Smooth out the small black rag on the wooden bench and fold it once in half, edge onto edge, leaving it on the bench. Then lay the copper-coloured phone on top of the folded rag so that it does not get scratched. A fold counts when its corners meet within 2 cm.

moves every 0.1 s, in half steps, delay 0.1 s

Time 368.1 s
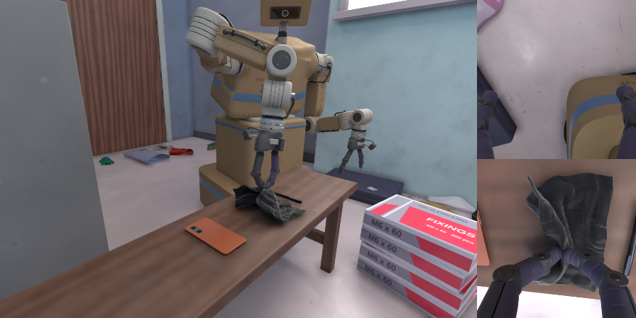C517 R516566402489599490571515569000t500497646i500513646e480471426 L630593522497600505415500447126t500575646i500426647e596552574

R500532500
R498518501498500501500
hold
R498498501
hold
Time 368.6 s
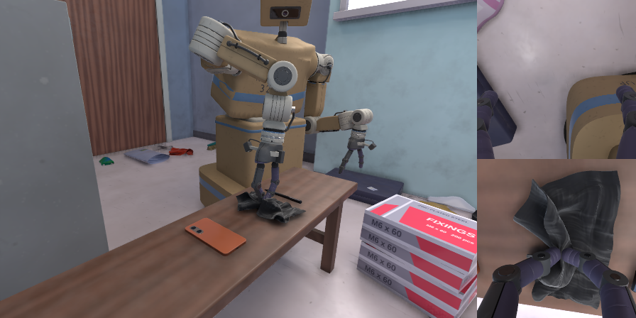C517 R516573402488599488571517569000t500497646i500513646e482475425 L630593522497600505415500447126t500575646i500426647e596552574

R500494500
R500478500498498501500
R502460499498496501500
R504448500498496501500
R504442500499496503500
R504442500497496504500e508460507
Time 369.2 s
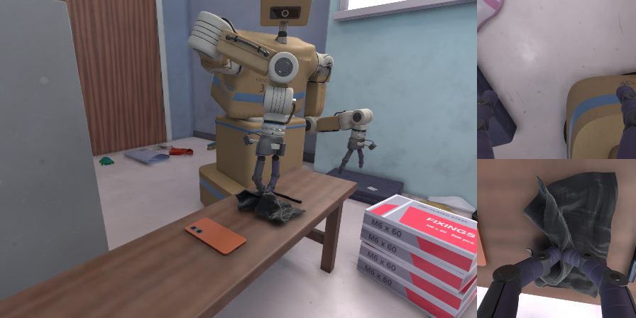C517 R516566402488598487569518570000t500497646i500513646e481471425 L630593522497600505415500447126t500575646i500426647e596552574

R504444500496496502500e512456505
R503448501498496501500e506458508
R503456501e509462509
R501474502499498503500
hold
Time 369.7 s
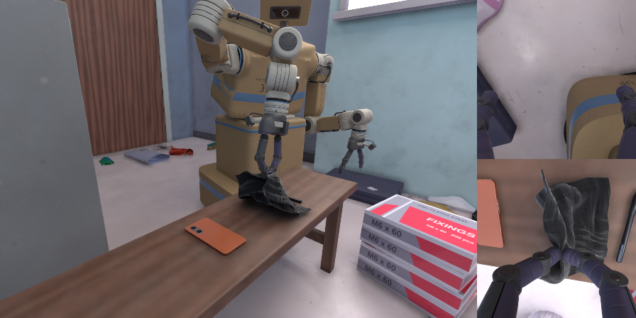C517 R517554401487598485566520572000t500497646i500513646e481461427 L630593522497600505415500447126t500575646i500426647e596552574

hold
hold
hold
R504514500502494499500
R509530500502490499500
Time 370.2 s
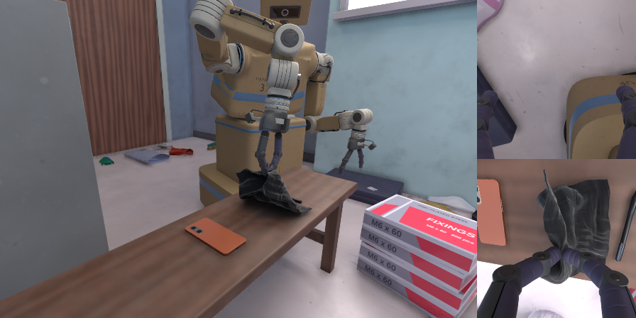C517 R518554401486598485565521573000t500497646i500513646e482460428 L630593522497600505415500447126t500575646i500426647e596551574

R510540502501486497500
R512540501501486497500
R510542502501486497500
R508538503501488497500
R505532502
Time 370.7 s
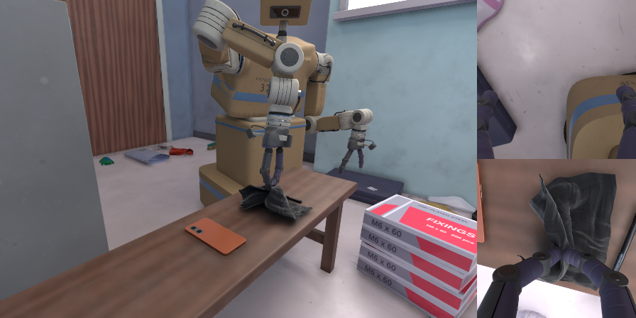C517 R520564401489598485557519580000t500497646i500513646e484466426 L630593522497600505415500447126t500575646i500426647e596551574

R503528501502498499500
R502528504
R500526504502500499500
R499514503
hold
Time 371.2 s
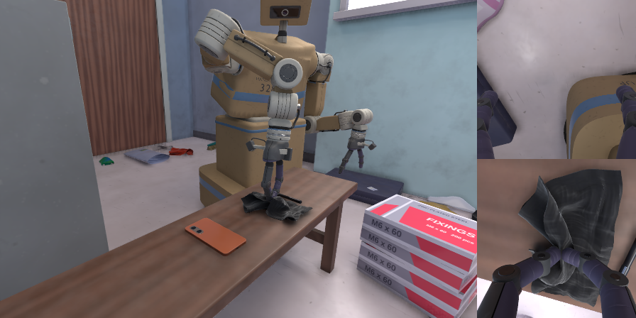C517 R521572402490599486556517581000t500497646i500513646e486471426 L630593522497600505415500447126t500575646i500426647e596551574

hold
hold
R504500507
R507504510499498498500e504514498
R509504513499496498500e501520497
R506504513500496500500e499522498
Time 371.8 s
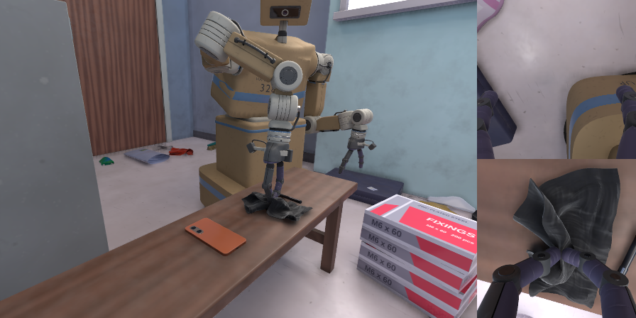C517 R522573403491599486555517582000t500497646i500513646e486472426 L630593522497600505415500447126t500575646i500426647e596551574

Re504512500
hold
hold
hold
Rt500522486
Rt500513491i500475487
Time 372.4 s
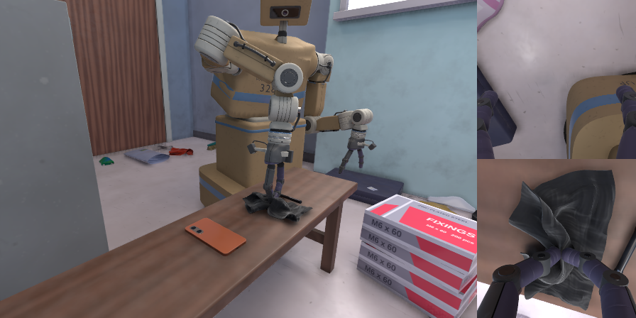C517 R522574404491599486554517582000t500497646i500513646e485475426 L630593522497600505415500447126t500575646i500426647e596551574

Rt500497497i500492496
Rt500485500i500505500
Rt500484501i500508501
Rt500487502i500510503
Rt500495501i500505502
Rt500500501
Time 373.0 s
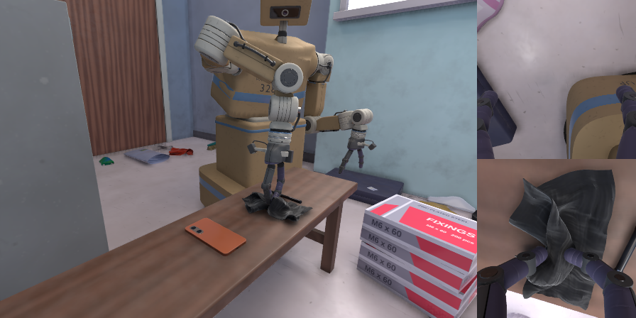C517 R522573404491599486554517583022t500480646i500518646e485475426 L630593522497600505415500447126t500575646i500426647e596551574

R500496504t500501500
R507496514504500498500
R515496526506500495500
R525494537510500493500
R529492546510500493500
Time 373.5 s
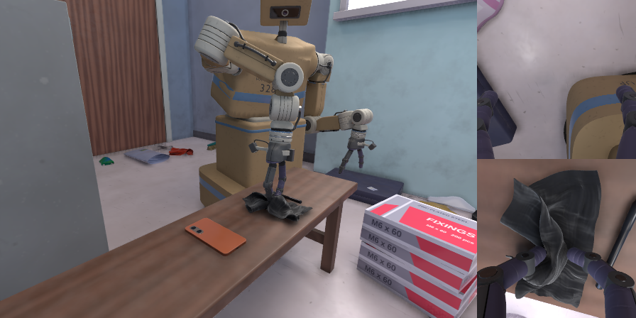C517 R525573408494599490554512583022t500480646i500519647e485475426 L630593522497600505415500447126t500575646i500426647e596551574

R530482547510500493500
R526470543512500492500
R515452526513500494500
R502444504509500496500
R487446484505500497500
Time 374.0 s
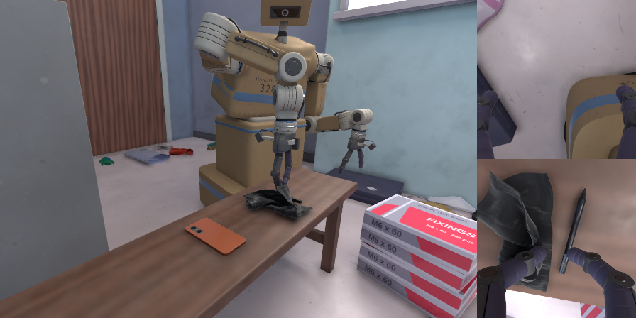C517 R530566416499600498555502584022t500480646i500519647e484473426 L630593522497600505415500447126t500575646i500426647e596551574

R478452469
R476460465
R479468472
R487480484
hold
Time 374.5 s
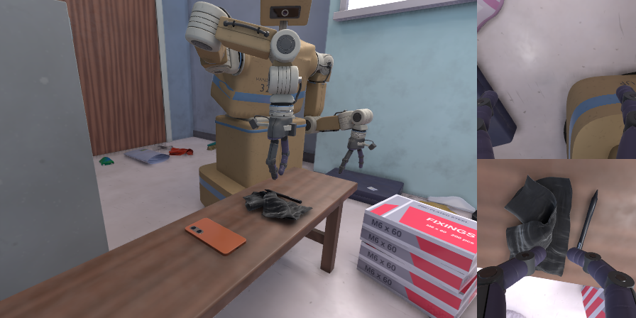C517 R526557410500600500555500584022t500480646i500519647e479467426 L630593522497600505415500447126t500575646i500426647e596551574

hold
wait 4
R499500503
hold
R500498500
R500496500
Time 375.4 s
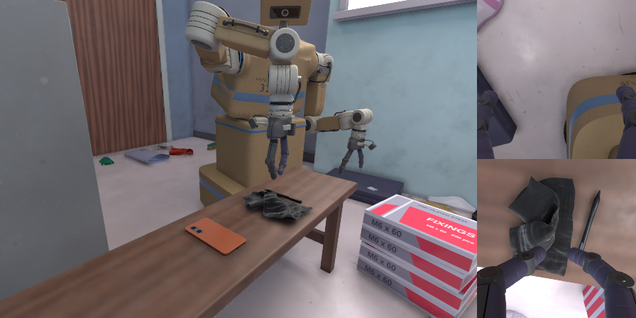C517 R525557409500600500555500584022t500480646i500519647e479467426 L630593522497600505415500447126t500575646i500426647e596551574

R498496501500502500500t500505500i500494500
R491498496503516501500
R485502487507528501500t500505500i500494500
R481504485508536503500t500505500i500494500
R479504486509538504500t500503499i500495498e511504499
